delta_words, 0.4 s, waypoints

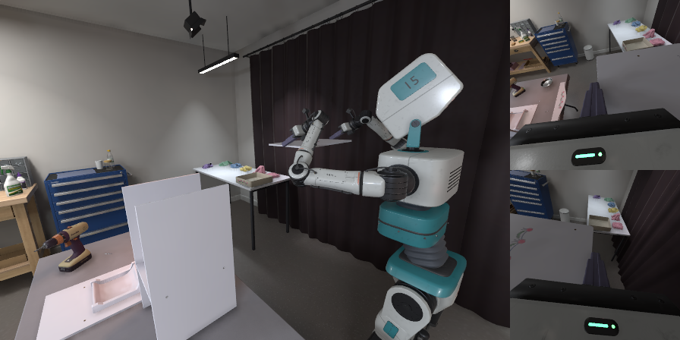R 511 120 1434, -46 50 73, 84 -4 55, 0. L 160 122 1179, -55 50 67, 78 3 62, 0. Base. Camera 703, -1 22 98, 100 3 0

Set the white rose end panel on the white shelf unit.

R left 17 up 4 near 16 ccw 4 tipleft 2 L right 20 up 4 away 11 tipaway 1 cw 3 tipright 1 B515500493
